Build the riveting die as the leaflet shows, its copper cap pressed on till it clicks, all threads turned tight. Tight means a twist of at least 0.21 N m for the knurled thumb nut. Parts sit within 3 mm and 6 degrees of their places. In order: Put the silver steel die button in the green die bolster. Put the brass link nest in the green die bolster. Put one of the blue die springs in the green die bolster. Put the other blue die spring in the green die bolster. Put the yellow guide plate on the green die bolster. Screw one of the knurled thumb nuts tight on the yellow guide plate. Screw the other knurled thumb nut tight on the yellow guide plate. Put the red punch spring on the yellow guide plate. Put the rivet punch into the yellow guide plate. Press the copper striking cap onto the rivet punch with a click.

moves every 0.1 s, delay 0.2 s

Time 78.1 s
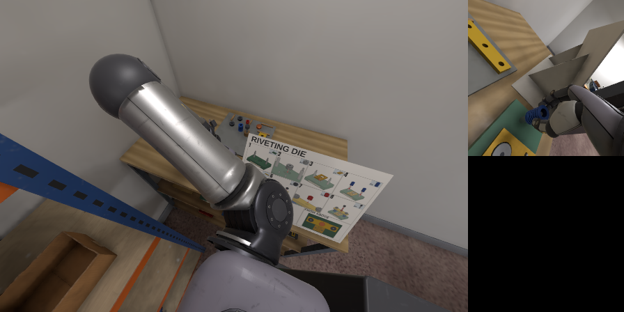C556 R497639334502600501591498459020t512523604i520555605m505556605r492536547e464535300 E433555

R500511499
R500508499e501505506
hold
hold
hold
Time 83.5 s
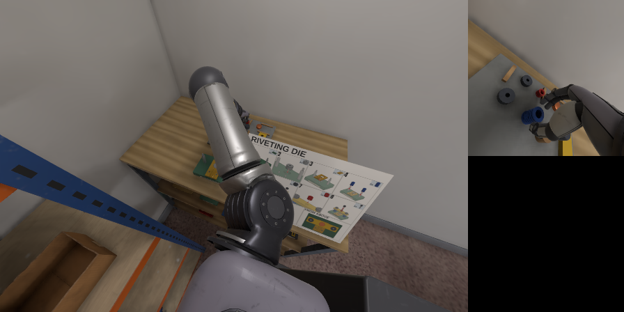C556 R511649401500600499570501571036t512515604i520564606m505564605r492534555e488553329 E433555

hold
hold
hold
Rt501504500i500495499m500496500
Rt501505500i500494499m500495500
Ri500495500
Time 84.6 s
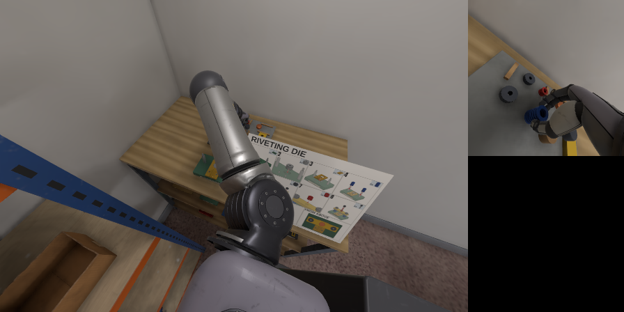C556 R512651401500600499570500571024t513520604i520557605m505557605r492534555e488555330 E433555

Rt500503499i500500499m500498499
Rt501509498i499498499m500497498r500500498
Rt501514497i499497499m500494498
Rt501510498m500496499r500500497
Ri499495499m500495499
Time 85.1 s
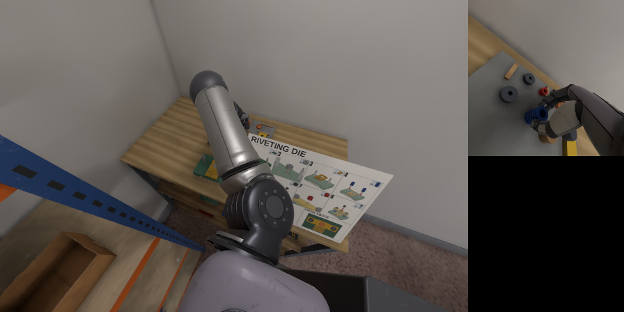C556 R512651401500600499570501571021t513521604i520555605m505555605r492534554e488555330 E433555

R500495499r500500498
R500489499t500509498m500494498r500500498
R498480496500497500500r500500498
R495474491500494500500t500510498r500500498
R489471484500489500500i499494499r500500498
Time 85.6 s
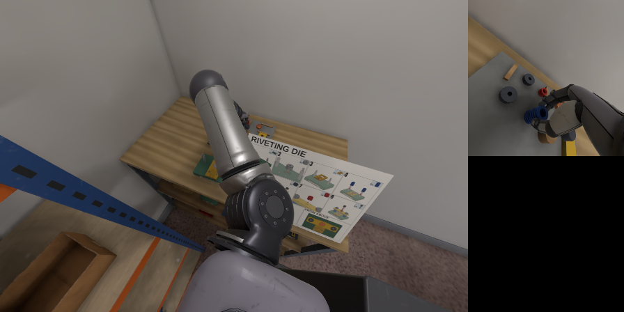C556 R511649401500600499570501571020t513522604i520555605m505555605r492534551e488552329 E433555

R484472478500484500500t501512497m500493498r500501498
R481476474500480500500t501513496i499494498m500493497
R480480472500478500500r500501499
R480484472500478500500r500501499
R479486472500478500500
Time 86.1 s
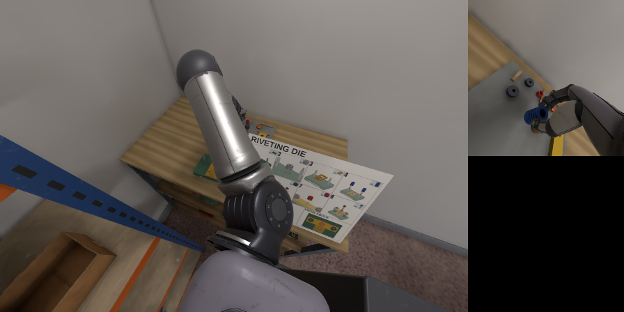C556 R506639394500600499556501583020t513522604i520555605m505555605r492535548e485541323 E433555

R479487472500479500500
R479488472500479500500
R479488472500478500500
R479488472500478500500e491486480
R479488471499478500500e492486479
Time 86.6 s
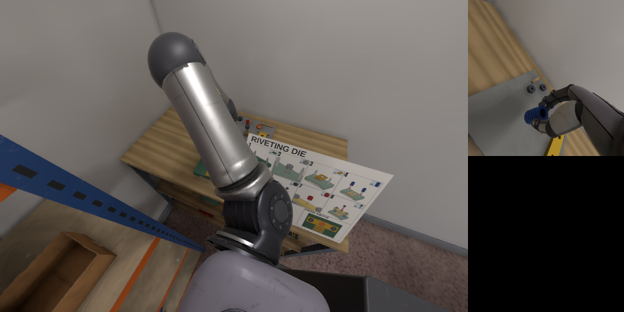C556 R497633382500600500525500597020t513522604i520555605m505555605r492535547e479532313 E433555

R479488471499479500500e494487480
R479488471500479500500e498486481
R480487472500478500500e500486481
R480487472500478500500
R480488472500478500500
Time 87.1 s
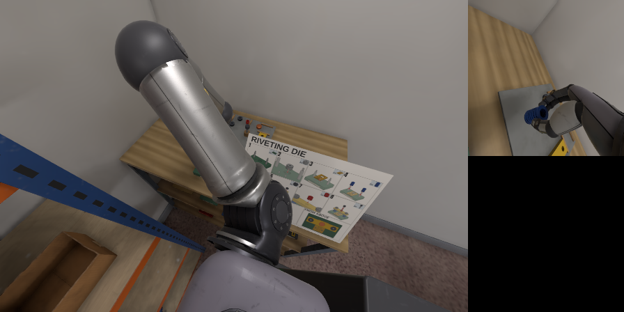C556 R488628370501600500491500600020t513522604i520555605m505555605r492535547e475526303 E433555

R479488472500478500500
R479489472499478500500
R479490472499478500500
R480492472499479500500
R480495473500479501500
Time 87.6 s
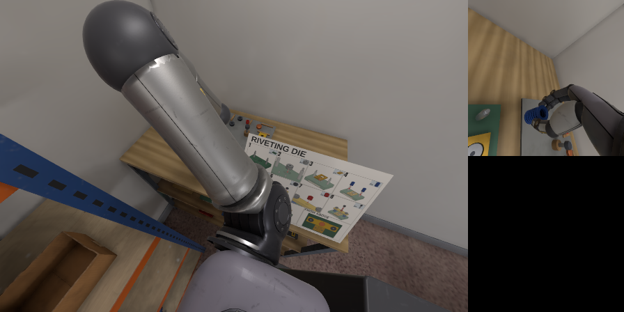C556 R478623358501600501458500591020t513522604i520555605m505555605r492535547e476520294 E433555

R481500475500481501500
R485507480500485500500
R489513486500489500500
R494515492
R498513496
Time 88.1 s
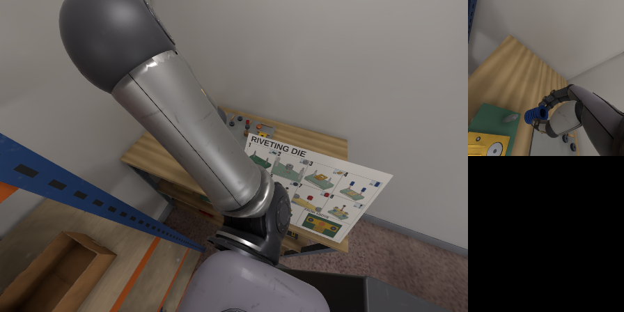C556 R469622347501600501431500573020t513522604i520555605m505555605r492535547e475519290 E433555

R500509498
R500506498
R500503499
hold
hold
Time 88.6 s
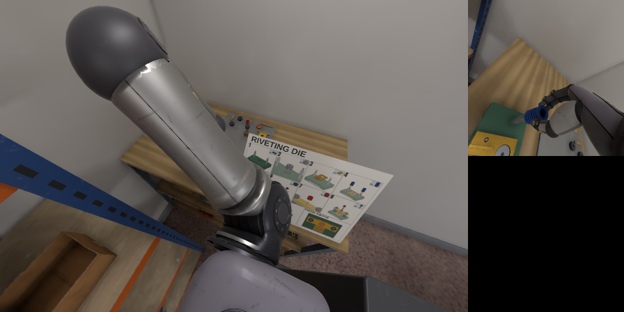C556 R469627345500600500429500570020t513522604i520555605m505555605r492535547e472522293 E433555

hold
R500501499
R499504499501500500500
R499508499
R499510499
R500513499
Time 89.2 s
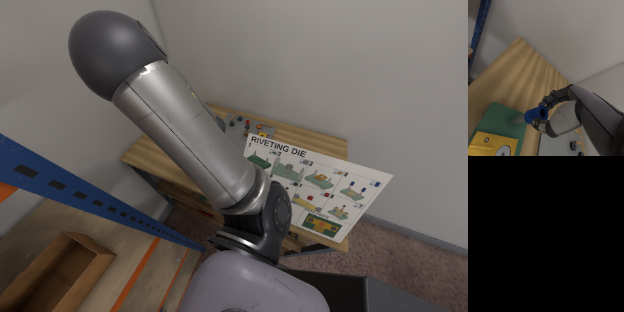C556 R468628345500600501429500570020t513522604i520555605m505555605r492535547e472523293 E433555

R500516499
R500520498
R500522498
R500522499e487522511
R500521499
